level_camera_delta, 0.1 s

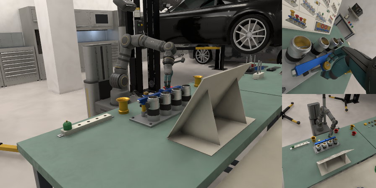R 144 296 1194, 1 100 0, -32 0 -95, 35, tips 9 14 104, 18 60 105, 3 61 105. Base. Camera 419, -1 28 96, 100 4 0

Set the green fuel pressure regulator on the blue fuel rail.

R499484500500500500498t503502500i500502500m500501500 B500500500
